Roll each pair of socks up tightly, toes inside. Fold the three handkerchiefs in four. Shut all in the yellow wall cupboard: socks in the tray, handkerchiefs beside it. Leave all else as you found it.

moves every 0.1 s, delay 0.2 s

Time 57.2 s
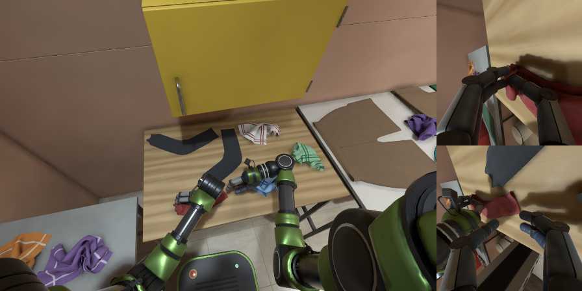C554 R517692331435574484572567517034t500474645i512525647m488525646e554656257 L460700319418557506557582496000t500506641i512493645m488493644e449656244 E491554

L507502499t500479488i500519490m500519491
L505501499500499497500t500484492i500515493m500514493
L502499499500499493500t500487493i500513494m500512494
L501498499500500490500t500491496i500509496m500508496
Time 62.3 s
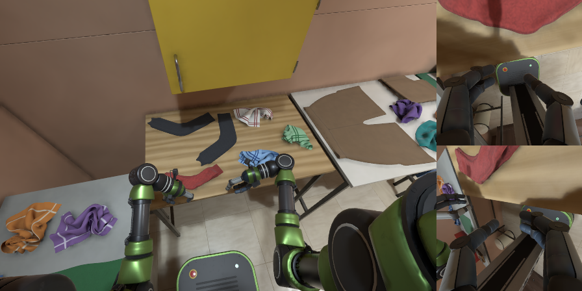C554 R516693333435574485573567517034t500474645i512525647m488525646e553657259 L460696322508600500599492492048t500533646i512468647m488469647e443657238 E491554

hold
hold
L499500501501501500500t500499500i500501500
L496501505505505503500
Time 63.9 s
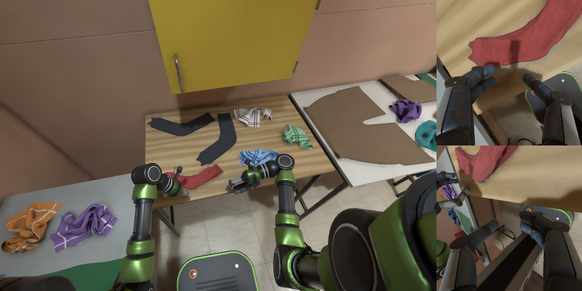C554 R516693333435574485572567517034t500474645i512525647m488525646e553657259 L453697336495593536587522456045t500532646i512470647m488470647e443657239 E491554

L496496515511518510500t500499500m500501500
L497496515511518510500i500501500
L498496514510519510500t500498500
L499496514510519510500t500499500
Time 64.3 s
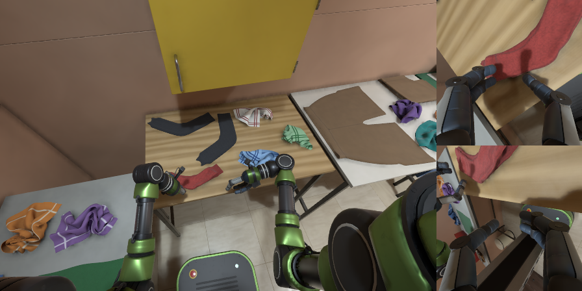C554 R516693333435574485572567517034t500474645i512525647m488525646e553657259 L452696342495587550573537443043t500531646i512470647m488471647e443657240 E491554

L499495513509519510500t500499500i500501500m500501500
L500495512508519510500
L501495511508519510500i500501500
L502496511507520510500
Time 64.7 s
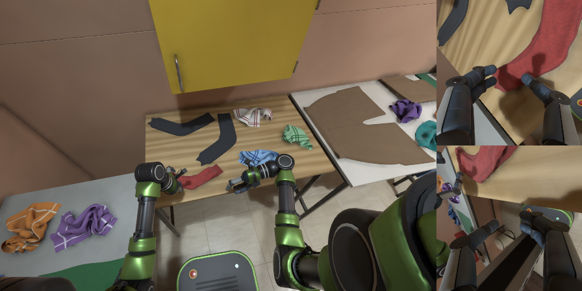C554 R516693333435574485572567517034t500474645i512525647m488525646e553657259 L451695347497580560554552434041t500529646i512471647m488471647e443657241 E491554

L502496510507520510500t500499500i500501500
L502497509506520510500
L502497508506520510500t500498500m500501500
L502497507506520511500t500499500i500501500
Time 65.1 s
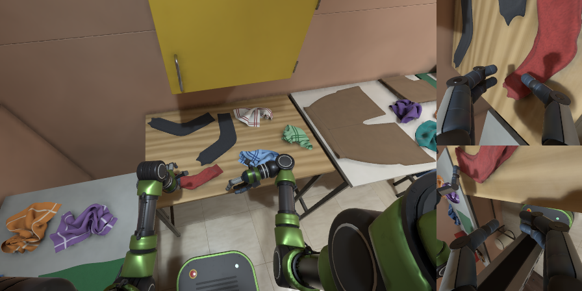C554 R516693333435574485572567517034t500474645i512525647m488525646e553657259 L452693352503574567532563429040t500529646i512472647m488472647e443657242 E491554

L503497506505520511500t500499500
L503498506504520511500m500501500
L503498505504520511500i500501500
L503499505503520511500
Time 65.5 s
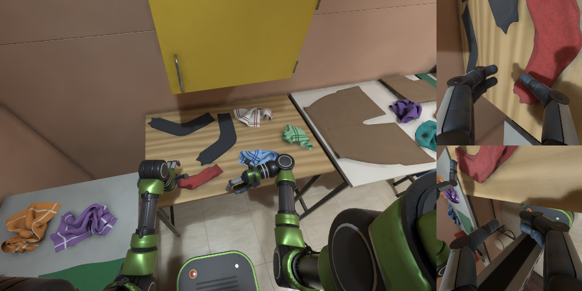C554 R516693333435574485572567517034t500474645i512525647m488525646e553657259 L452692354510571570508570429038t500528646i512473647m488473647e443657243 E491554

L503499503503520511500i500501500m500501500
L503500503502520511500
L502501502501520511500t500499500
L502502502501520511500i500501500
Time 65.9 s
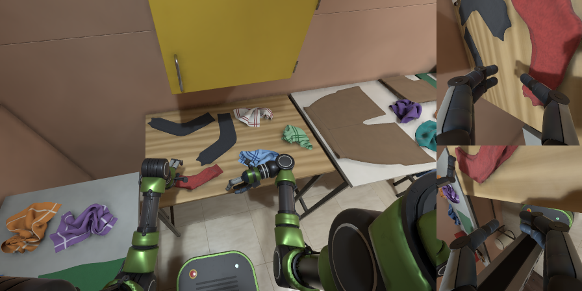C554 R516693333435574485572567517034t500474645i512525647m488525646e553657259 L454692356517569570483572433037t500527646i512473647m488473647e443657245 E491554

L502502502500520511500
L501503501500520512500m500501500
L501503501499520512500t500499500
L500504500498520512500i500501500
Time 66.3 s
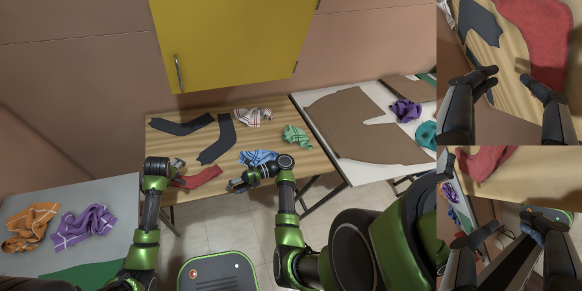C554 R516693333435574485572567517034t500474645i512525647m488525646e553657259 L455693357524571566459569440036t500527646i512474647m488474647e443657246 E491554

L500504500498520512500
L499504500497520512500m500501500
L498504499497520512500t500499500
L497504499496519512500i500501500m500501500
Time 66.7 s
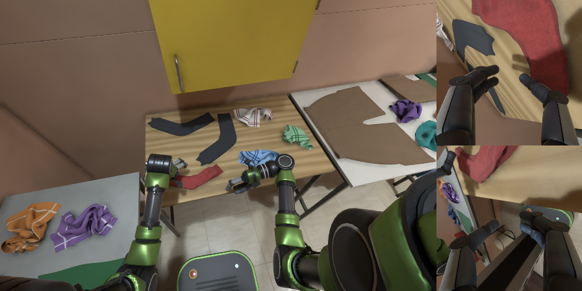C554 R516693333435574485572567517034t500474645i512525647m488525646e553657259 L455694358529576558437561452034t500526646i512475647m488475647e444657249 E491554

L497505499496519512500
L496505499495519512500m500501500
L495505498495519512500t500499500
L494504498494519512500i500501500
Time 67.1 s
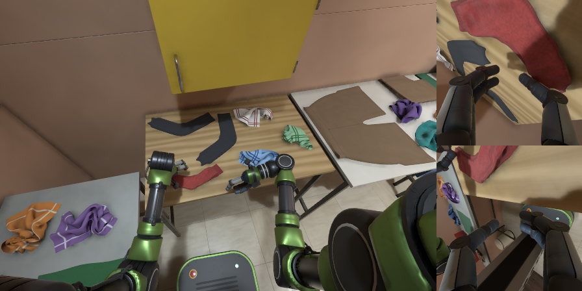C554 R516693333435574485572567517034t500474645i512525647m488525646e553657259 L454696357530582548420550466032t500525646i512476647m488476647e444656252 E491554

L494504497494519512500
L493504497493519512500m500501500
L492503498493518512500t500499500
L491502498493518512500i500501500
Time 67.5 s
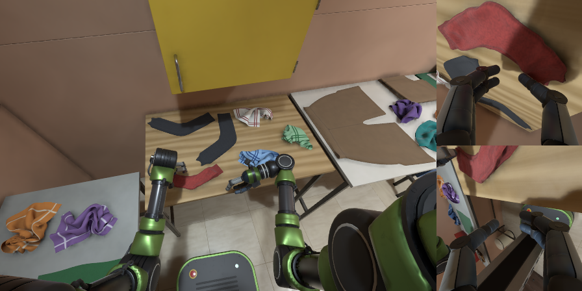C554 R516693333435574485572567517034t500474645i512525647m488525646e553657259 L452698357528589536408536482031t500524646i512476646m488476647e444656255 E491554

L490502498492518513500
L489501497492518513500m500501500
L489500498491517513500t500499500m500501500
L488499498491517512500i500501500
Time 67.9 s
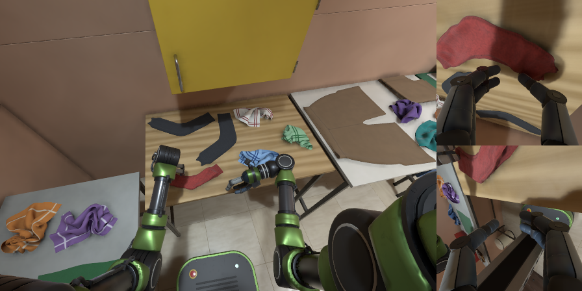C554 R516693333435574485572567517034t500474645i512525647m488525646e553657259 L450699356521595523402522500029t500523646i512477646m488477646e445655258 E491554

L488499498490517512500i500501500
L487498498490517512500m500501500
L487497498490516512500
L490497498493511509500
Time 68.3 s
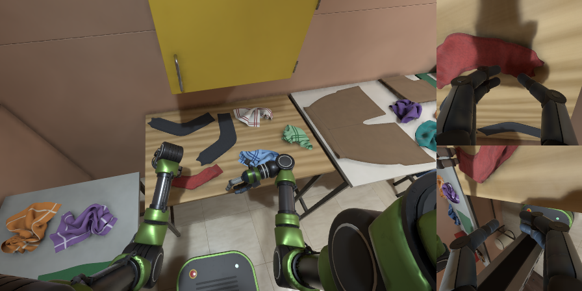C554 R516693333435574485572567517034t500474645i512525647m488525646e553657259 L445700355511599510402509518028t500523645i512478646m488478646e446654261 E491554

hold
hold
hold
hold
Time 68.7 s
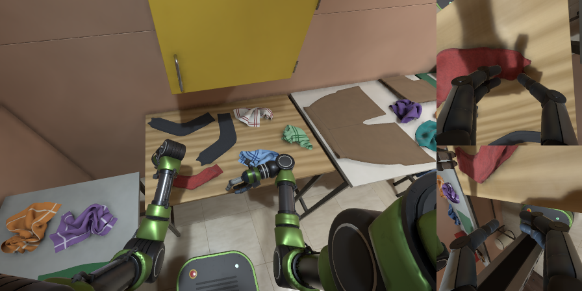C554 R516693332435574485572567517034t500474645i512525647m488525646e553657259 L442699354500600500405501531027t500522645i512478646m488479646e446654264 E491554

L500502498500502500500
L501504496500503500500
L501507495500505500500
L501508495501505500500
L501510496501505500500
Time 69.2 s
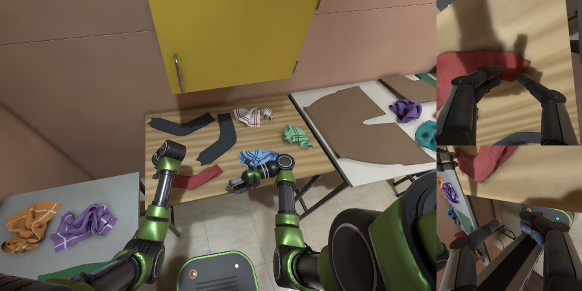C554 R516693332435574485572567517034t500474645i512525647m488525646e553657259 L442700354500600500406500534027t500522645i512478646m488479646e446654263 E491554

L500510497500505500500
L500510498
L500509499500502500500
hold
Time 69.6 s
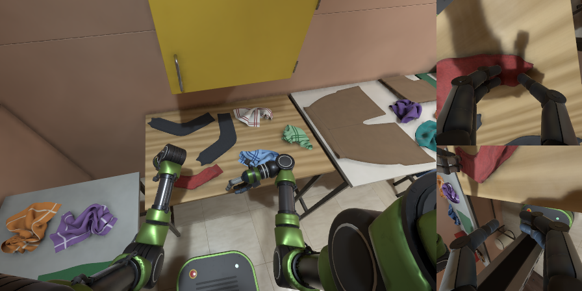C554 R516693333435574485572567517034t500474645i512525647m488525646e553657259 L442703353500600500408500539027t500522645i512478646m488479646e446655261 E491554

hold
hold
hold
L499500499
L499501499
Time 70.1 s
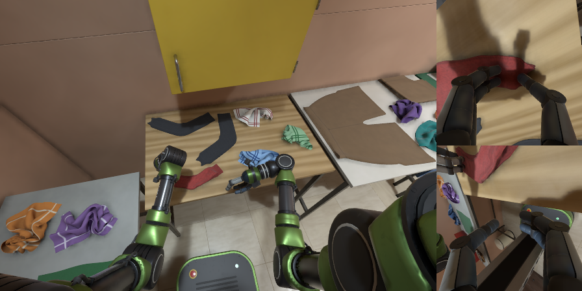C554 R516693333435574485572567517034t500474645i512525647m488525646e553657259 L442705353500600500408500540027t500522645i512478646m488479646e446655260 E491554

L499502499
hold
hold
L500502499t500501500
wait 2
Lm500499501
Li500500501
Lt500498500i500502500m500502500
Lt500491497i500506498m500506498
Lt500486495i500511497m500511497
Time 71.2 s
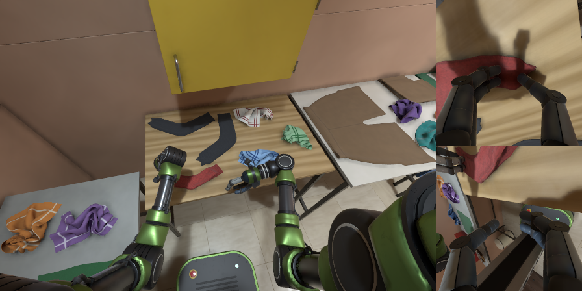C554 R516693333435574485572567517034t500474645i512525647m488525646e553657259 L442705353500600500408500540027t500522645i512479646m488479647e446655261 E491554

L499502499
Lt500490496i500509497m500509497
L500501499t500495499i500505499m500505499
L500501499t500500502i500501501m500501501
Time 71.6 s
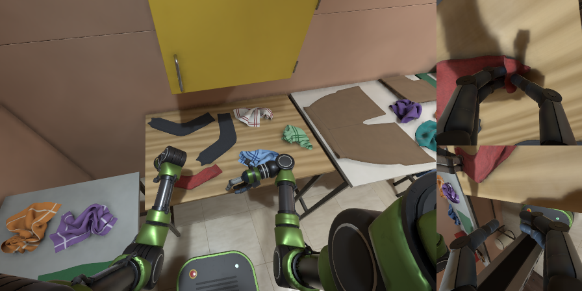C554 R516693333435574485572567517034t500474645i512525647m488525646e553657259 L442706353500600500408500540005t500510641i512488644m488488644e446655260 E491554

L500502499t500503503i500499502m500498502
hold
Lt500503502i500498502
hold
Lt500504502i500496502m500496502
Lt500505502
L500502499m500496502
Lt500502501i500498501m500498501
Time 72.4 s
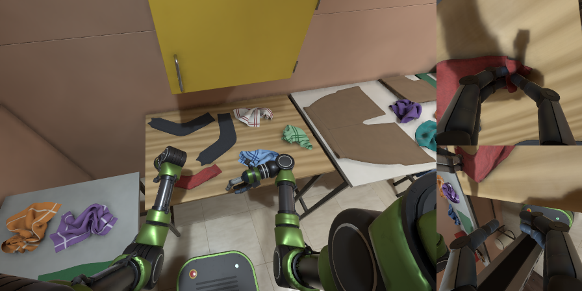C554 R516693333435574485572567517034t500474645i512525647m488525646e553657259 L442706353500600500408500540005t500512644i512489645m488489645e446655261 E491554

Lt500497499i500501500m500501500
L500502499t500493498i500504499m500504499
Lt500493498i500505499m500504499
Lt500489495i500509497m500508497
Lt500489495i500509497m500509497
Lt500485492i500513495m500512495
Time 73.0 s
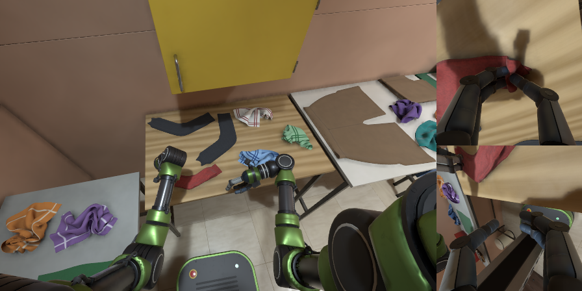C554 R516693333435574485572567517034t500474645i512525647m488525646e553657259 L442706353500600500408500540001t500509643i512491645m488491645e446655261 E491554

Lt500485492
Lt500477486i500519490m500518491
L499502499t500476484i500521489m500519490
Lt500476484m500520490
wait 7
L500494499500501500500
L501487499500502500500
L502481499500503500500
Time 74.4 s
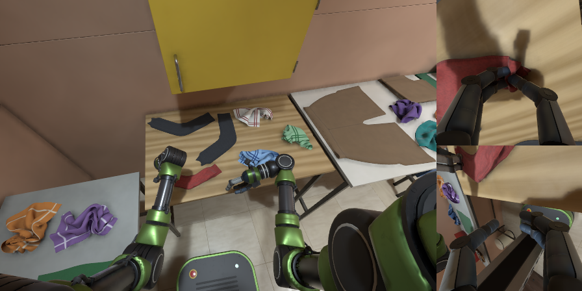C554 R516693333435574485572567517034t500474645i512525647m488525646e553657259 L442706353500600500408500540000t500506642i512492644m488493644e446655261 E491554

L503477499500504500500
L504475499501505501500
L505473500502506502500
L506472500503508503500
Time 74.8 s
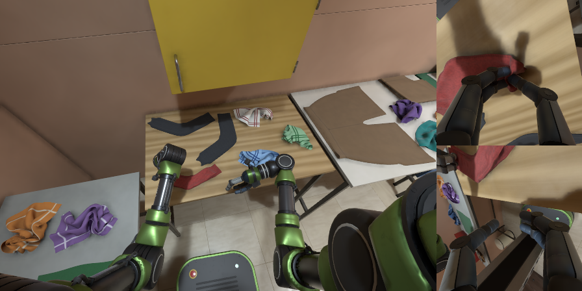C554 R516693332435574485572567517034t500474645i512525647m488525646e553657259 L443700353500600500410500543000t500506642i512493644m488493644e446655260 E491554

L507471501504510504500
L509471501505511504500
L510470501506511505500
L512470502506512505500
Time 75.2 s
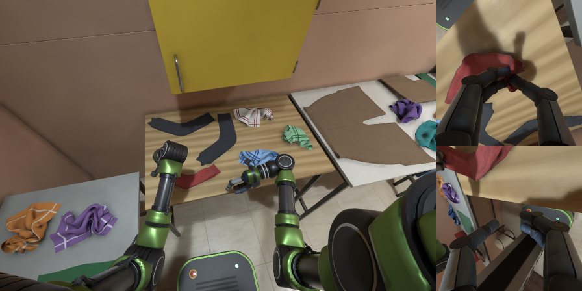C554 R516693333435574485572567517034t500474645i512525647m488525646e553657259 L445691354497600504414495551000t500506642i512493644m488493644e447655260 E491554

L512469503506512505500
L511469503506512505500
L511469504507513505500
L509469504507513505500
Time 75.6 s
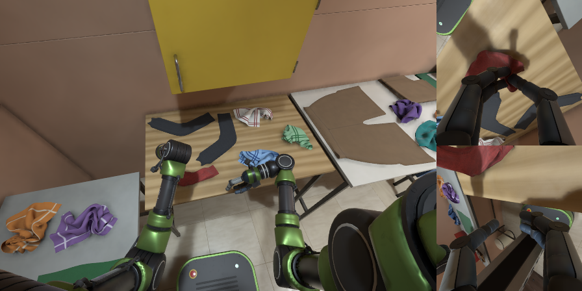C554 R516693333435574485572567517034t500474645i512525647m488525646e553657259 L448681355492599511422487562000t500506642i512493644m488493644e447655258 E491554

L508468504507513506500
L505468504507512506500
L503468504507512506500
L502468505507512506500
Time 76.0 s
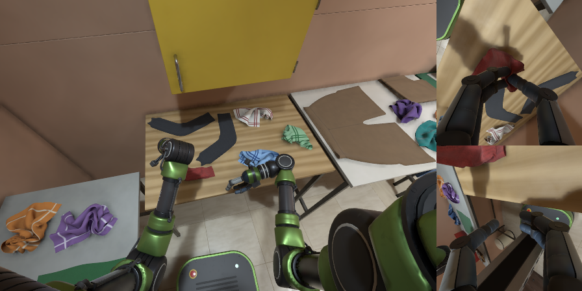C554 R516693333435574485572567517034t500474645i512525647m488525646e553657259 L451671357488597520433477571000t500506642i512493644m488494644e448655257 E491554

L501467506508512506500
L501467508508512506500
L500468510508512506500
L500469511508512506500
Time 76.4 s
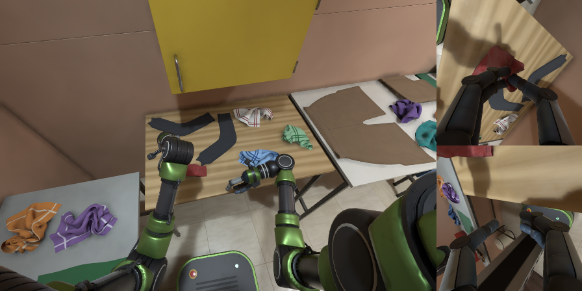C554 R516693333435574485572567517034t500474645i512525647m488525646e553657259 L452660359485594530446467577000t500506642i512493644m488494644e448655256 E491554

L499469512508512506500
L498470512508511506500
L498471513508511506500
L498473513507510506500
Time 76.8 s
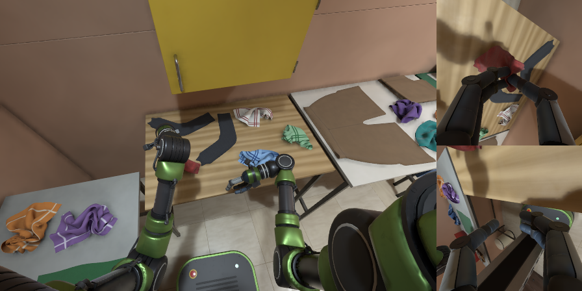C554 R516693333435574485572567517034t500474645i512525647m488525646e553657259 L452650363483590540459456580000t500506642i512493644m488494644e448655257 E491554

L498474513507510506500
L497476513507507504500
L496478513507505503500
L495479514506503502500
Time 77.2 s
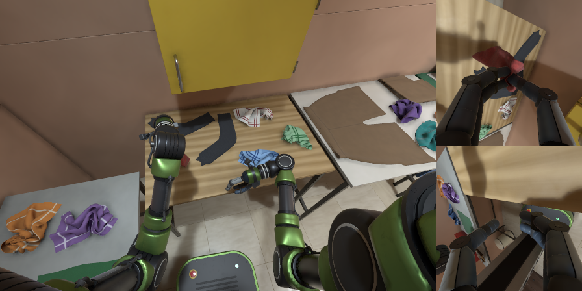C554 R516693333435574485572567517034t500474645i512525647m488525646e553657259 L451641368483585549472448580000t500506642i512493644m488494644e448655259 E491554

L495480514506502502500
L495482515506502502500
L495484514
L496488509504501501500
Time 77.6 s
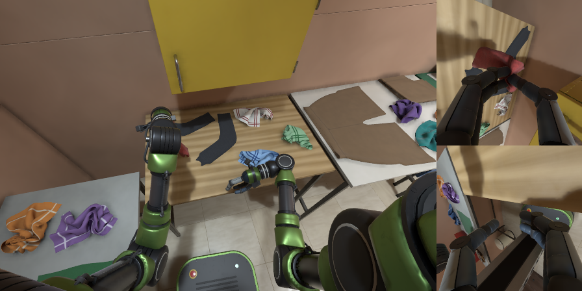C554 R516693333435574485572567517034t500474645i512525647m488525646e553657259 L450634373482581556476442578000t500506642i512493644m488494644e449654263 E491554

hold
hold
hold
hold
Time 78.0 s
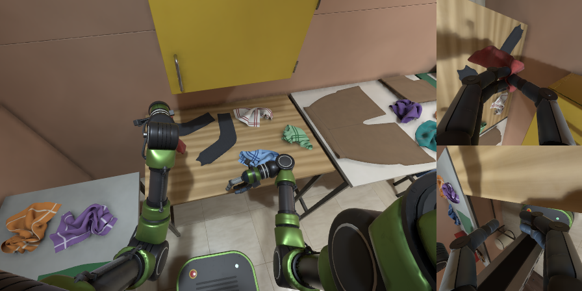C554 R516693332435574485572567517034t500474645i512525647m488525646e553657259 L449631376482579559478438575000t500506642i512493644m488494644e449653265 E491554

hold
hold
hold
hold
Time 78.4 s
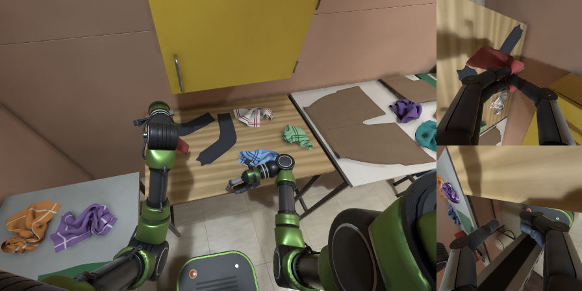C554 R516693333435574485572567517034t500474645i512525647m488525646e553657259 L449630376482579559478438575000t500506642i512493644m488494644e449653265 E491554

hold
hold
hold
hold
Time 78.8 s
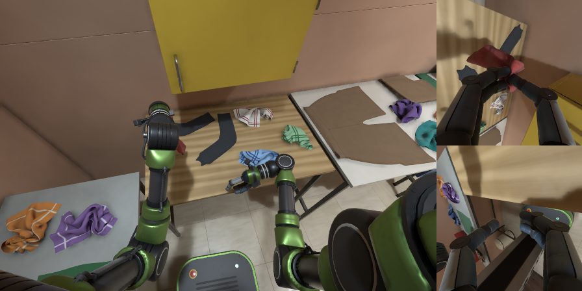C554 R516693333435574485572567517034t500474645i512525647m488525646e553657259 L449630376482579559478438575000t500506642i512493644m488494644e449653265 E491554

hold
hold
hold
hold
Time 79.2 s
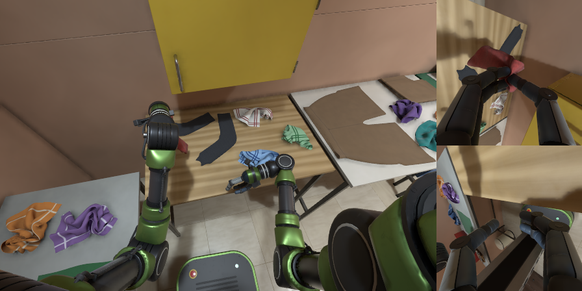C554 R516693333435574485572567517034t500474645i512525647m488525646e553657259 L449631376482579559478438575000t500506642i512493644m488494644e449653265 E491554

hold
hold
hold
hold
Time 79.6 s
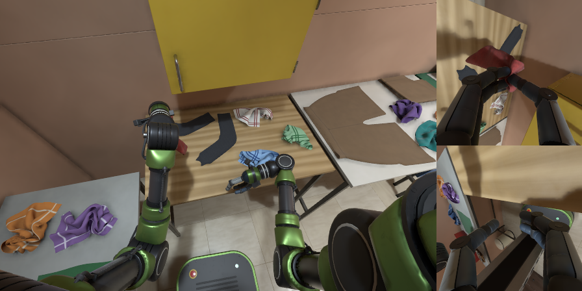C554 R516693333435574485572567517034t500474645i512525647m488525646e553657259 L449631376482579559478438575000t500506642i512493644m488494644e449653265 E491554

hold
hold
hold
hold
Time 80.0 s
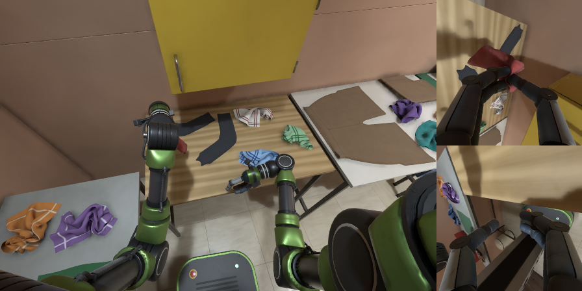C554 R516693333435574485572567517034t500474645i512525647m488525646e553657259 L449631376482579559478438575000t500506642i512493644m488494644e449653265 E491554

hold
hold
hold
hold
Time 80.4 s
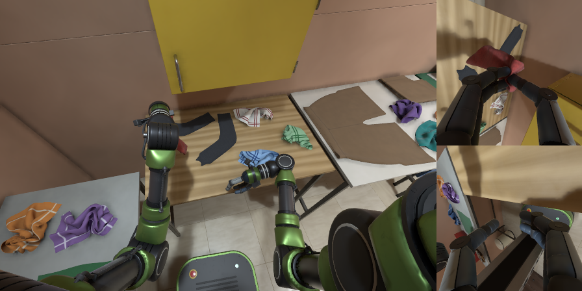C554 R516693333435574485572567517034t500474645i512525647m488525646e553657259 L449631376482579559478438575000t500506642i512493644m488494644e449653265 E491554

hold
hold
hold
hold
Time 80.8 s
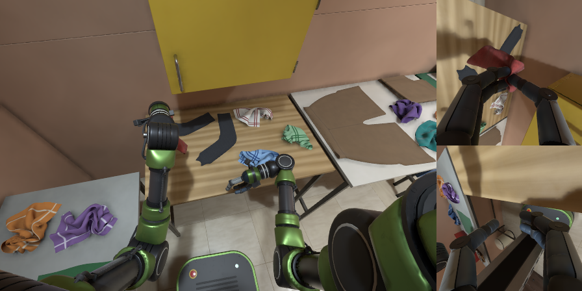C554 R516693333435574485572567517034t500474645i512525647m488525646e553657259 L449631376482579559478438575000t500506642i512493644m488494644e449653265 E491554

hold
hold
R495500496500501502500 L500506498499500500500
R490500493499501503500 L499512496
R486501490499502505500 L499518494498500499500
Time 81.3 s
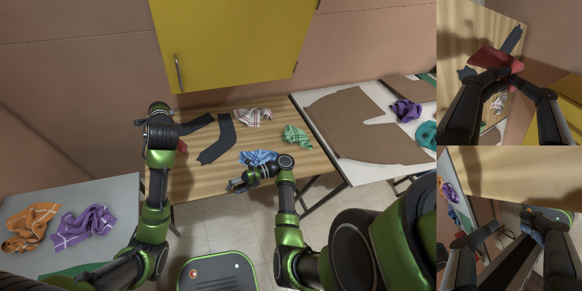C554 R516693333435574485572567517034t500474645i512525647m488525646e553657259 L449631376482579559478438575000t500506642i512493644m488494644e449653265 E491554

R484500489499502506500 L499519492
R482501489499503507500 L499520491498501499500
R481501488499503507500 L499521491
R480502488499503507500 L499521490498501499500
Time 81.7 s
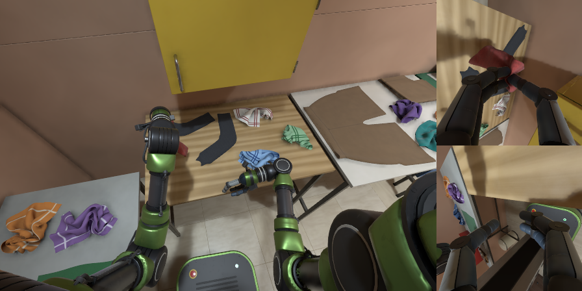C554 R511693330431571485569571515034t500474645i512525647m488525646e552657256 L449636375483580558477440576000t500506642i512493644m488494644e448654262 E491554

R479501487499503507500 L500521489497500499500
R479501487499503508500 L500521488496500499500
R479501486499503508500 L500521486495500499500
R479501487499503508500 L500521485495501499500
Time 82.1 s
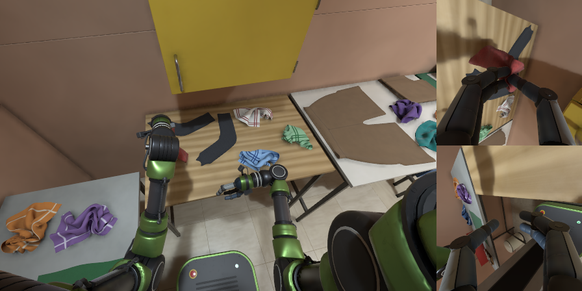C554 R504694326425565487564576511034t500474645i512525647m488525646e552657251 L449643372484582556477442578000t500506642i512493644m488494644e447655257 E491554

R479502486499503508500 L500520484495501499500
R479501487499503508500 L501521482495501499500
R480501487499503507500 L501521481495501498500
R481501488499503507500 L502521480495501498500
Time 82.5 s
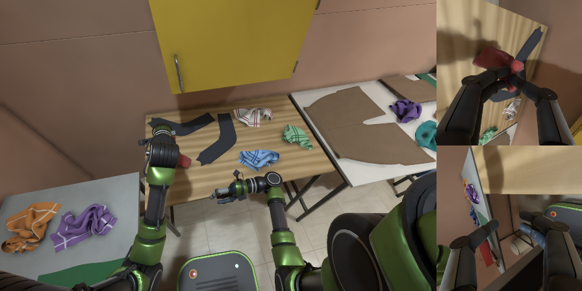C554 R497694322419557489557582508034t500474645i512525647m488525646e552657247 L449651367485585551477447582000t500506642i512493644m488494644e446656252 E491554

R482501489499502507500 L501520479495501498500
R484501489499502506500 L501521478495501499500
R486501490499502505500 L501521478495501499500
R490501493499502504500 L502522478494501499500
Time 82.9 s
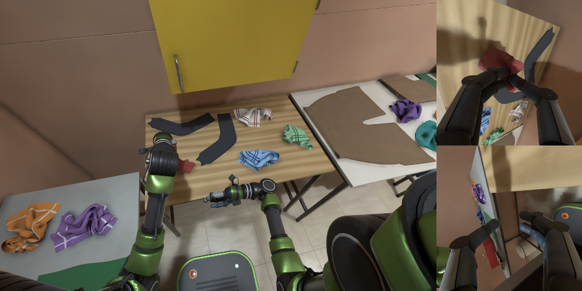C554 R491694319414551490550586506034t500474645i512525647m488525646e553657243 L449658361488588546477452585000t500506642i512493644m488494644e444657246 E491554

L502521478494500498500
L502521478494500498500
L502521478494501498500
L502521478494501498500
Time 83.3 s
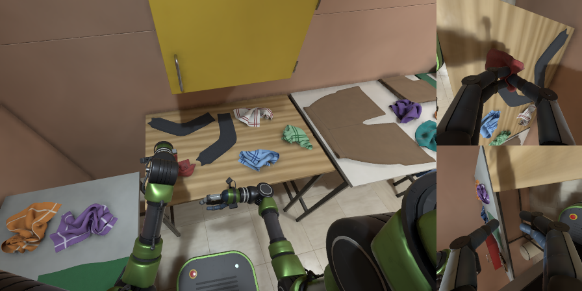C554 R488695317412547491547588504034t500474645i512525647m488525646e554656241 L450665354489591540477458588000t500506642i512493644m488494644e443657240 E491554

R500499499 L501522479493501498500
L501522480492501498500
L501522480491501498500
L501521480491501498500
